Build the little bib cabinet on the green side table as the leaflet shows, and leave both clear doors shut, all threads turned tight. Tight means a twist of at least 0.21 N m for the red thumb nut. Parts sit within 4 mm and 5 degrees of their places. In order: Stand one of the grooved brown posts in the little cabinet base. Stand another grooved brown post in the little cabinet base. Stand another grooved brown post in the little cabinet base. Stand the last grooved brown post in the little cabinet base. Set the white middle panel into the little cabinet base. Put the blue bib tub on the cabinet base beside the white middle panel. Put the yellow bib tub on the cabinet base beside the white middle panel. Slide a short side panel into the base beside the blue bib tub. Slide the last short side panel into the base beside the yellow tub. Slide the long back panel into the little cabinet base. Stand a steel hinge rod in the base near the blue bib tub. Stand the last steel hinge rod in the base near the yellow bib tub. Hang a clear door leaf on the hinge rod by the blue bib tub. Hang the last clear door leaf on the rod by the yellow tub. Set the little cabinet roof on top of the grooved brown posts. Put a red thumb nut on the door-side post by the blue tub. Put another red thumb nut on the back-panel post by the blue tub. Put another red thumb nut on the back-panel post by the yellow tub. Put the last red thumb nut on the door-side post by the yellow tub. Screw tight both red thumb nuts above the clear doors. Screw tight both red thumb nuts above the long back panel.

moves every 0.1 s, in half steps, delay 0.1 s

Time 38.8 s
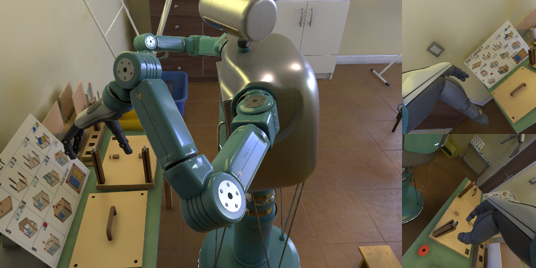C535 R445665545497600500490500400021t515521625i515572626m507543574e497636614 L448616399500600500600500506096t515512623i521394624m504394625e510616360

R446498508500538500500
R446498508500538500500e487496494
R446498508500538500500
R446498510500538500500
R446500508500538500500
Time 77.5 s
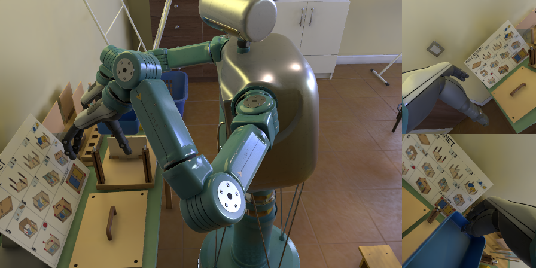C535 R415658494513599501402513488000t515540625i524554625m506553626e459633561 L448616399500600500600500506096t515512623i521394624m504394625e510616360

R501584494
R500590500500500500500e515540508
R500590502e515536508
R500588502
R502586500
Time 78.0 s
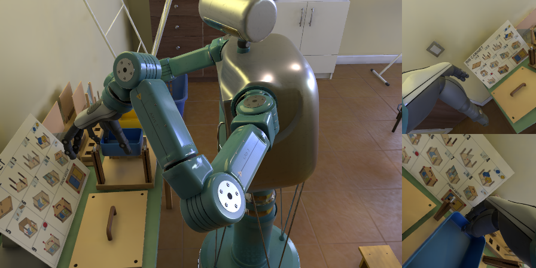C535 R415682492513599500402513488000t515540625i524554625m506553626e463645561 L448616399500600500600500506096t515512623i521394624m504394625e510616360

R500578500
R500564500
R500542500
R500524500
R500512500
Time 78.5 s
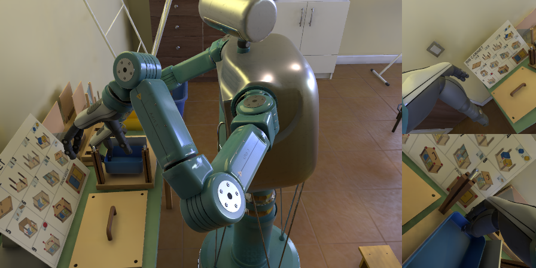C535 R415698492513599500402513488000t515540625i524554625m506553626e466651561 L448616399500600500600500506096t515512623i521394624m504394625e510616360

hold
hold
hold
Rt500519492
hold
hold
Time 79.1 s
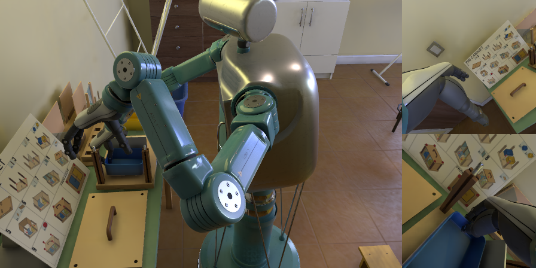C535 R415700492513599500402513488000t515540625i524554625m506553626e467652561 L448616399500600500600500506096t515512623i521394624m504394625e510616360

R500502502500502498500
R500504502499502494500
R500508500499500494500
R498510500499500494500
R500510500
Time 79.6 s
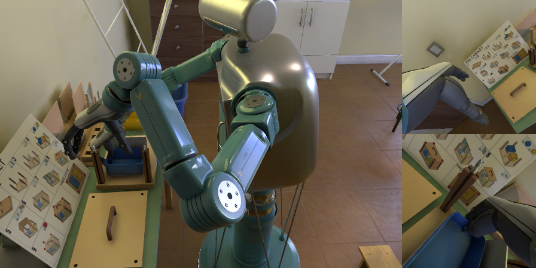C535 R415701492517599499402517489000t515540625i524554625m506553626e467652560 L448616399500600500600500506096t515512623i521394624m504394625e510616360

R500506500
hold
hold
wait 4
R500502498500502500500
hold
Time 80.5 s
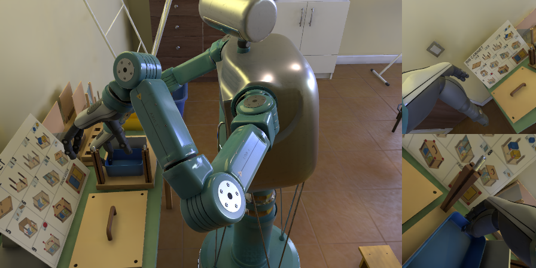C535 R415702492517599499402517489000t515540625i523554625m506553626e467652560 L448616399500600500600500506096t515512623i521394624m504394625e510616360

Rt501515494i499494497m500494497
Rt500505498i500498499m500498499
Rt500499500i500501500m500501500
Rt500499500i500502500m500502500
Rt500499500i500502500m500502500
Rt500498500i500503500m500503500
Rt500494499i500506500m500506500
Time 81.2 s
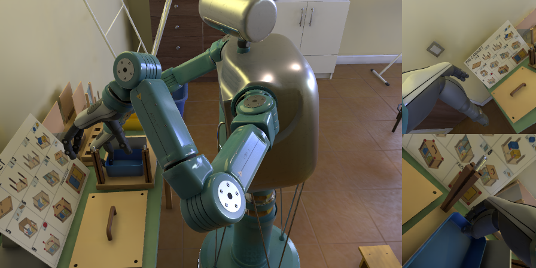C535 R415702492517598499402517490003t515538625i524556625m506555625e467653559 L448616399500600500600500506096t515512623i521394624m504394625e510616360

Rt500490499i500511500m500510500
Rm500509500
Ri500505500
hold
hold
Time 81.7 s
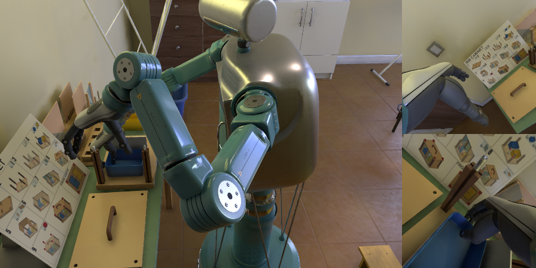C535 R415702492517598499402517490023t515528624i524566625m506566625e467653559 L448616399500600500600500506096t515512623i521394624m504394625e510616360

hold
hold
R500488500
R500472500
R500450502e487476508
R499434504t501499501i500501501m500501500e484468510
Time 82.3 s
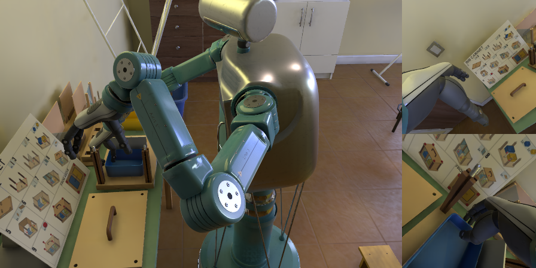C535 R415698492517598499402517490024t515528624i524566625m506566625e466652560 L448616399500600500600500506096t515512623i521394624m504394625e510616360

R497430520e489468521
R496434542500500502500i500501500
R491442569499502504500
R490450592501502504500
R488452601501502504500
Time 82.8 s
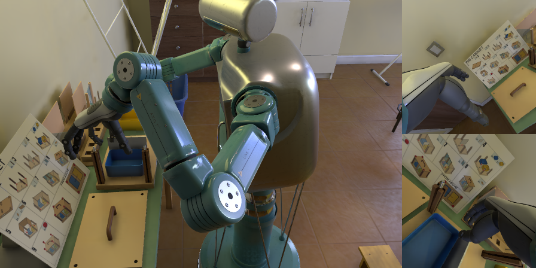C535 R414681503515599499402515491026t515527625i524567625m506567625e464644568 L448616399500600500600500506096t515512623i521394624m504394625e510616360

R488454605501502504500
R488454605501504506500e526472579
R488456605501504506500e529470575
R486462603501502504500e534474570
R486476601501502504500e539480565
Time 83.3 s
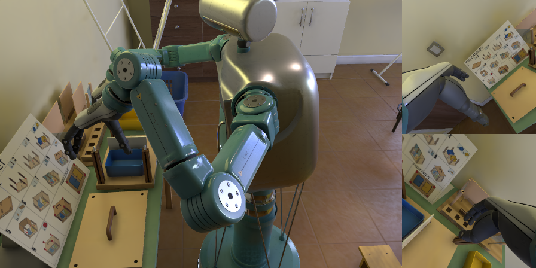C535 R411669531510600499401510493026t515527625i524568625m506567625e471638589 L448616399500600500600500506096t515512623i521394624m504394625e510616360

R489504597501504506500
R489534593
R490556592501502504500
R488566589501502506500
R490572588501504508500
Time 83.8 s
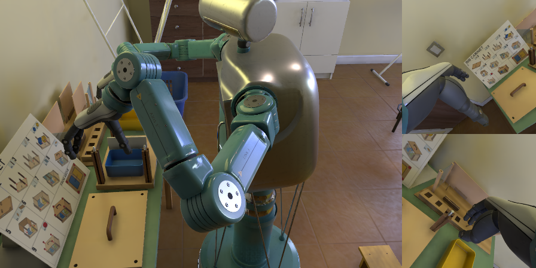C535 R407675556505600500400505495026t515527625i524568625m506567625e483637604 L448616399500600500600500506096t515512623i521394624m504394625e510616360

R491572586
R491570571501502504500
R494564554501502504500
R497548532
R498530514500500502500
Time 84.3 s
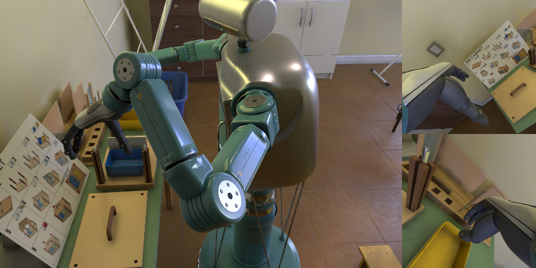C535 R405693575501600500400501498026t515527625i524568625m506567625e493640610 L448616399500600500600500506096t515512623i521394624m504394625e510616360

R500516502
hold
hold
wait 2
R500506500
R500514500
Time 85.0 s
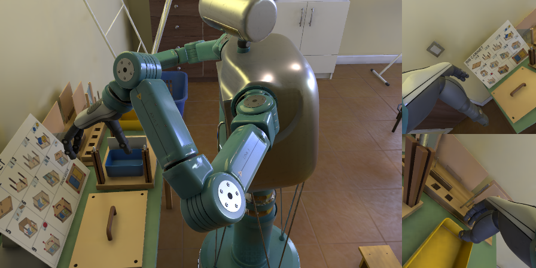C535 R405696576500600500400500497026t515527625i524568625m506567625e494641610 L448616399500600500600500506096t515512623i521394624m504394625e510616360

R500526498
R500534498
R500536500
R500534500t500504500i500498500m500497500e497506495
R500528500t500506500i500495500m500495500
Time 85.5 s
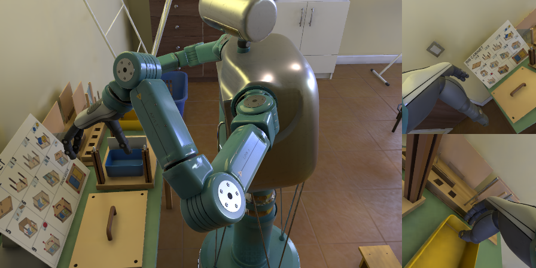C535 R405704576500600500400500497026t515527625i524568625m506567625e494644609 L448616399500600500600500506096t515512623i521394624m504394625e510616360

R500520500t500506500m500495500
Rt500506500i500495500m500495500
R500504500t500506500i500495500m500495500
Rt500506500i500495500m500495500
Rt500506500i500495500m500495500
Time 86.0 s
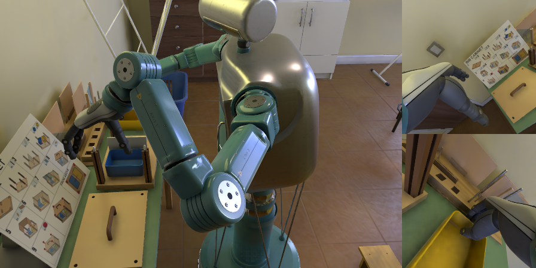C535 R405707576500600500400500497011t516535625i524561625m506560626e493645608 L448616399500600500600500506096t515512623i521394624m504394625e510616360

Rt499506500i500495500m500495500
Ri500495500m500495500
Rt500502499i500495500m500499499
Rt500505498i499498499m500497498
Rt501513495i499496498m500495497
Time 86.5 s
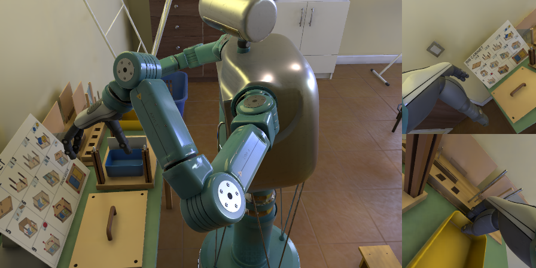C535 R405707575500600500400500497000t515539625i524554626m506555626e493645608 L448616399500600500600500506096t515512623i521394624m504394625e510616360

Rt502520492i498493496m500492496
Rt502520492i498492497m499491496
Ri498492497
R500498500
R500488500
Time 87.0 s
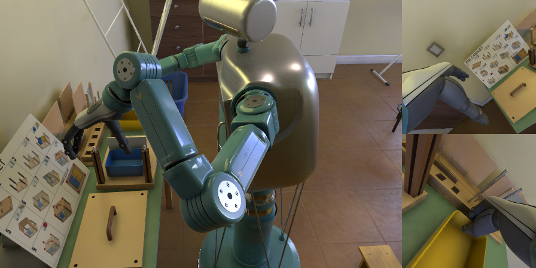C535 R405707576500600500400500497000t515542624i524555625m506554625e493645608 L448616399500600500600500506096t515512623i521394624m504394625e510616360

R500474500
R500458500
R500448498
R500452498
R500464500
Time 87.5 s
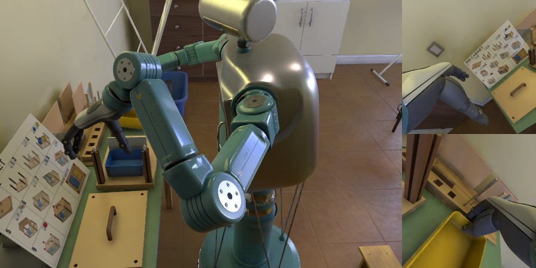C535 R405699575500600500400500497000t515541624i524555625m506554625e494642610 L448616399500600500600500506096t515512623i521394624m504394625e510616360

R500482500
hold
R500500500
hold
hold
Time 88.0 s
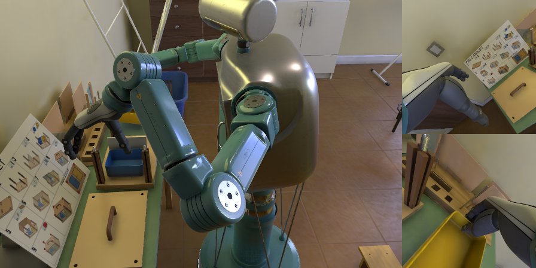C535 R405695575500600500400500497000t515541624i524555625m506554625e494640611 L448616399500600500600500506096t515512623i521394624m504394625e510616360

R500486500
R500470500
R500448500
R500432500
R500420500
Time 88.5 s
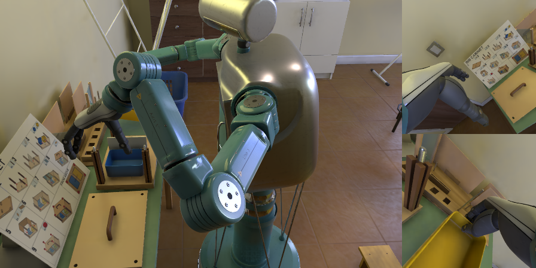C535 R405687575500600500400500497000t515541624i524555625m506554625e493637612 L448616399500600500600500506096t515512623i521394624m504394625e510616360

R500418498500500498500
R501420492
R503426482
R507440455501498496500
R511458427501496494500e461490476
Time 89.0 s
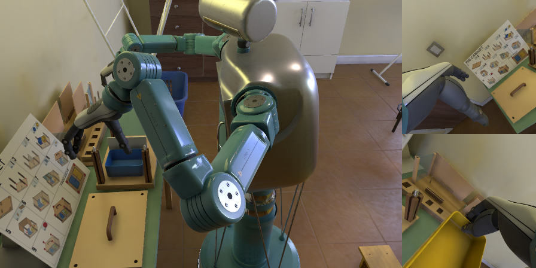C535 R406666573501600500400501497000t515541624i524555625m506554625e489632611 L448616399500600500600500506096t515512623i521394624m504394625e510616360

R515470405501496494500e453494464
R517474393501496494500
R517476389501496494500
R517478389501496492500
R517480391501496492500
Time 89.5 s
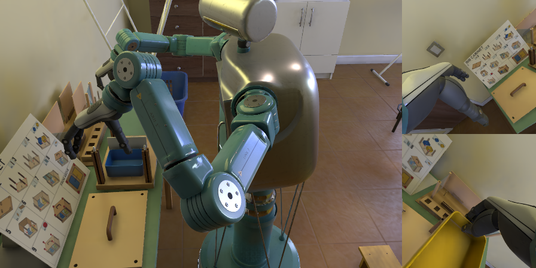C535 R410659546506600501400506494000t515541624i524555625m506554625e475632598 L448616399500600500600500506096t515512623i521394624m504394625e510616360

R516484395501496494500
R515504415501496496500i498491496
R511532441501498496500e481510465
R505562470
R502582490
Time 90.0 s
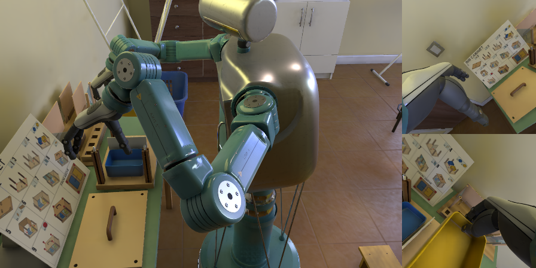C535 R414659525510599503401510491000t515541625i524554625m506554625e467633587 L448616399500600500600500506096t515512623i521394624m504394625e510616360

R500594498
R500594500
R500594500
R500592502
R502582500
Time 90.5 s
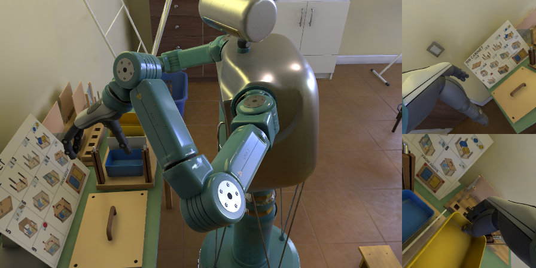C535 R414685524511599503401511491000t515541625i524554625m506554625e473646586 L448616399500600500600500506096t515512623i521394624m504394625e510616360

R502568500e512522500
R500548500
R498528502
R500512500
hold
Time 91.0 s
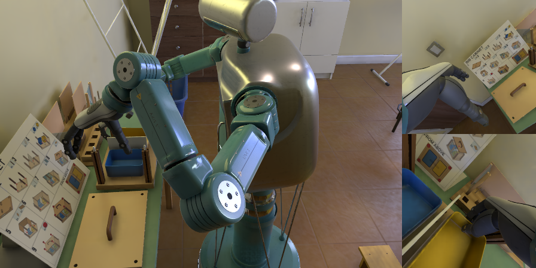C535 R414699524510599503401511491000t515541625i524554625m506554625e475649586 L448616399500600500600500506096t515512623i521394624m504394625e510616360

hold
hold
hold
hold
hold
R500500500499500496500
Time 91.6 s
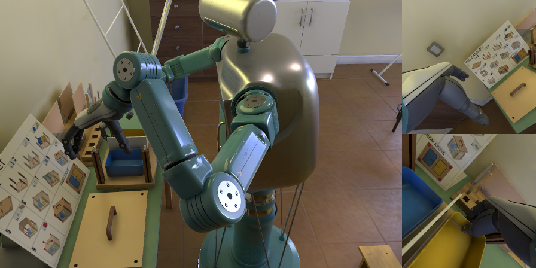C535 R414699524510599503401511491000t515541625i524554625m506554625e475650586 L448616399500600500600500506096t515512623i521394624m504394625e510616360

R500502500499500494500
R500504500499500494500
R500508500499500494500
R500508500499500496500
R500508500
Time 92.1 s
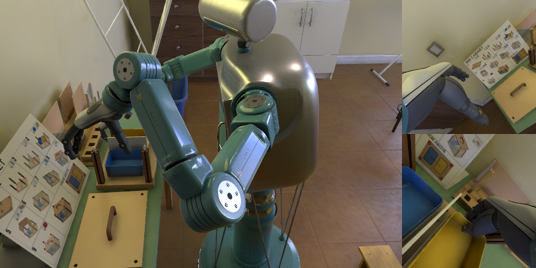C535 R414700524515599501402515491000t515541625i524554625m506554625e474650585 L448616399500600500600500506096t515512623i521394624m504394625e510616360

hold
hold
hold
Rt500510497i499496499m500496499
Rt499500500i500499500m500499500
Rt500499500i500501500m500501500
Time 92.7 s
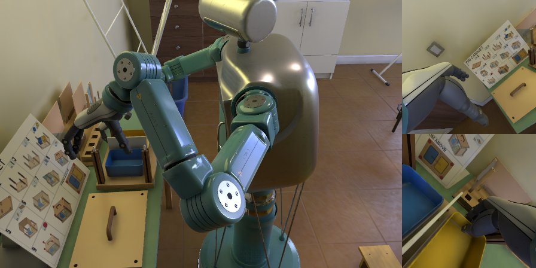C535 R414701524515599501402515491000t515540625i524555625m506554626e474650585 L448616399500600500600500506096t515512623i521394624m504394625e510616360

Rt500499500i500502500m500502500
Rt500499499i500503499m500503499
Rt500498500i500503500m500503500
Rt500491499i500508500m500508500
Rt500489500i500510501m500509501
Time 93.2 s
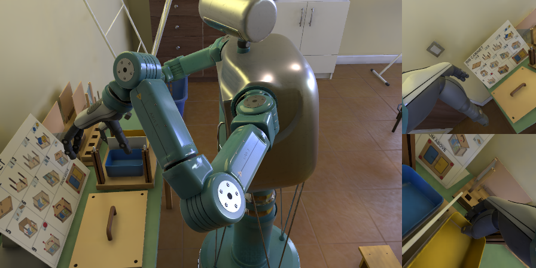C535 R414701524515599501402515491008t515536625i524559625m506559625e474650585 L448616399500600500600500506096t515512623i521394624m504394625e510616360

Ri500507501m500507500
Ri500503500
hold
hold
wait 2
R500494500e505504497 L500494500
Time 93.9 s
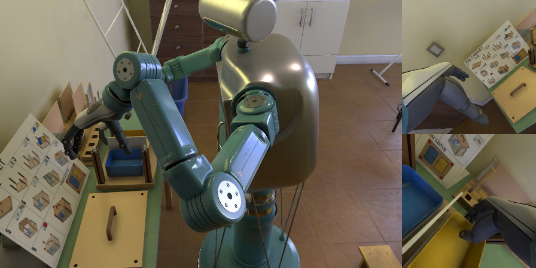C535 R414701524515599501402516491024t515527625i524566625m506566625e474650585 L448616399500600500600500506096t515512623i521394624m504394625e510616360

R500480500e516506488 L502480500e495490505
R500462500500500502500e523500479 L504462501e495478507
R500450500e526490476 L504452501500500502500e494466511
R500448500e522484473 L500448500e492462511
R500452500e520484473 L498452500e492462511
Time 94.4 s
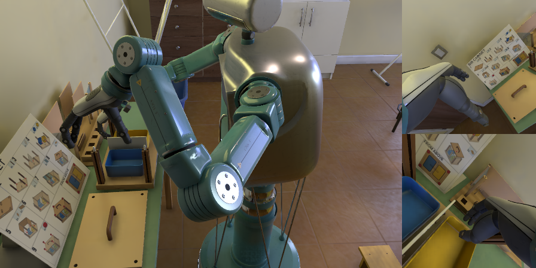C535 R414691524515599501402515491024t515527625i524566625m506566625e479649580 L449605399499600500600501506096t515512623i521394624m504394625e508609363

R500464500e520486473 L496464499500500498500e496468510
R500480500e522492473 L498480500e501478506
R500496500e516504478 L498494500e501492504
hold
R500502500500500498500
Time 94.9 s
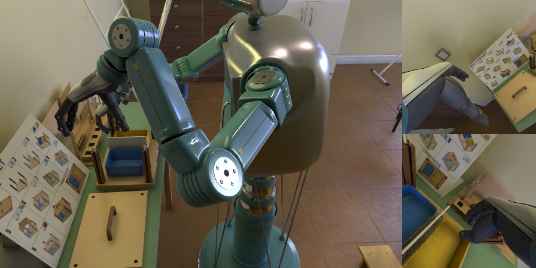C535 R414686524515599501402515491024t515527625i524566625m506566625e484647575 L449601399500600500600500506096t515512623i521394624m504394625e508604364

hold
hold
B503499500
B514497500
B530494501
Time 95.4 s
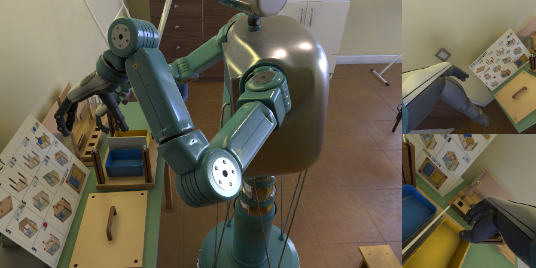C535 R413686524516599501402516491024t515527625i524566625m506566625e483647575 L448600399500600500600500506096t515512623i521394624m504394625e507604364

R494504501500500500500 B543491501
B550490501
B550491501
B543492501
B530494500
